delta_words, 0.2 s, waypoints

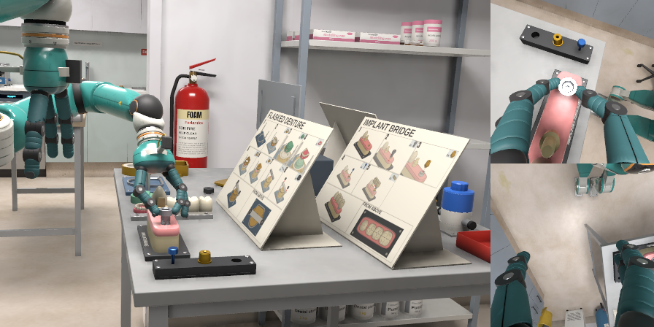R -265 142 761, 0 100 0, -8 0 100, 126, tips 0 -75 146, 12 74 147, -12 74 147. L -159 305 1115, 23 80 -55, -87 -8 -48, 35, tips 0 12 146, 12 -25 149, -12 -56 147. Base. Camera 398, 1 18 98, 100 -5 0

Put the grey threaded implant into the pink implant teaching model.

R right 0 L down 6 close 15t500490496i500516496m500500500 B500500500
